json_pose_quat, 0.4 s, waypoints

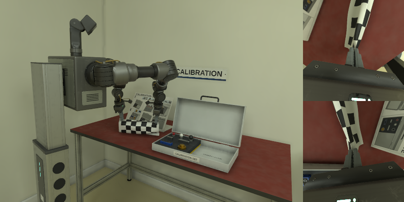R 595 -124 121, 12 21 -97, 81 55 22, 4. L 443 93 121, 24 4 -97, -79 -57 -22, 2. Base. Camera -487 -1127 553, 70 69 -19, 70 -71 3
{"right": {"position": [0.595, -0.124, 0.121], "rotation": [0.006, 0.460, 0.879, 0.123], "gripper": 0.004}, "left": {"position": [0.443, 0.093, 0.121], "rotation": [0.074, -0.880, 0.459, -0.099], "gripper": 0.002}, "base": [0.000, 0.000, 0.000]}

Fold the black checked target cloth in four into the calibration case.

{"right": {"position": [0.553, -0.154, 0.064], "rotation": [0.009, 0.459, 0.879, 0.128], "gripper": 0.006}, "left": {"position": [0.400, 0.064, 0.064], "rotation": [0.081, -0.879, 0.459, -0.100], "gripper": 0.000}}
